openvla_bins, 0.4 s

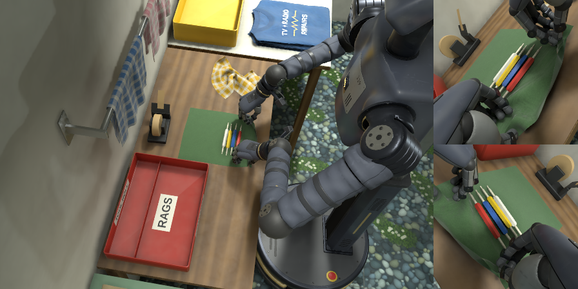R 132 -91 1602, 12 56 82, -96 28 -5, 0, tips 15 47 121, 21 54 124, 4 53 124, -12 51 122, -27 53 109. L 111 53 1526, -6 52 85, 82 51 -26, 22, tips 15 -31 124, 21 -68 126, 4 -68 126, -12 -66 122, -28 -68 110. Base. Camera 2099, 3 -54 -84

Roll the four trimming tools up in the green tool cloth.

128 128 128 128 128 128 0 128 130 128 128 127 129 128 128 128 128 127 128 128 127 128 127 127 128 128 128 128 0 131 106 118 128 140 124 128 136 126 128 129 128 128 130 128 128 128 128
